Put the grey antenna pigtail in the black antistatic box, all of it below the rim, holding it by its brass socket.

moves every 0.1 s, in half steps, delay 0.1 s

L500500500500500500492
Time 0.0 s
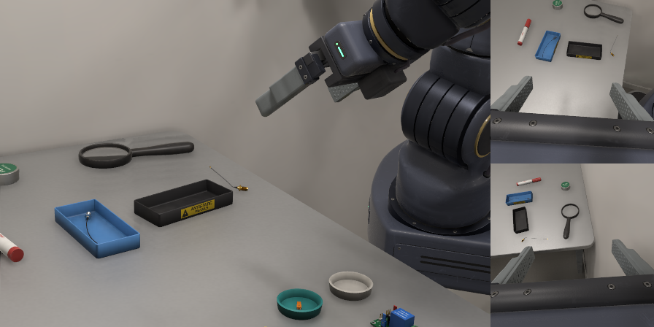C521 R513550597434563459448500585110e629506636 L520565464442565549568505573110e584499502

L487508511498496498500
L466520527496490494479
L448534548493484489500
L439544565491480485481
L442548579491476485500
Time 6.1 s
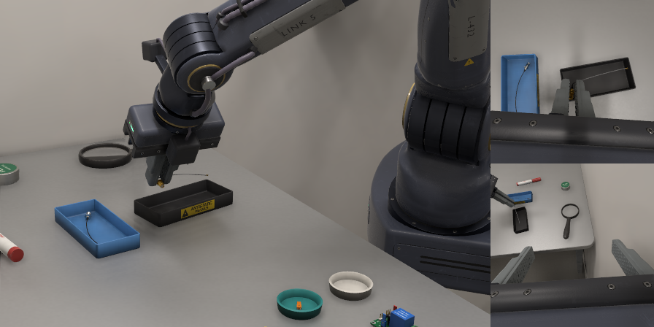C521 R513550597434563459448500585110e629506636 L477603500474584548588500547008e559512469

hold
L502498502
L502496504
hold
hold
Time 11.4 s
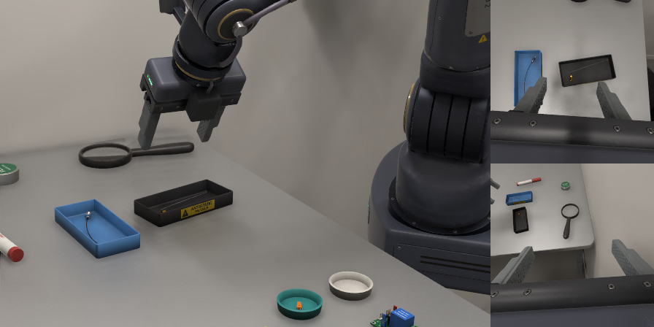C521 R513550597434563459448500585110e629506636 L483588494473584548587500549070e567504483

hold
hold
hold
hold
hold
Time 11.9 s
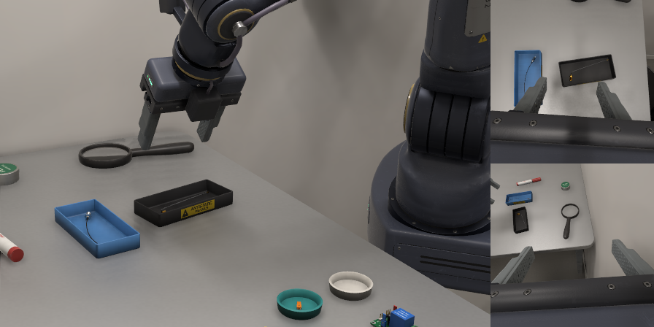C521 R513550597434563459448500585110e629506636 L483588494473584548587500549070e567504483

done
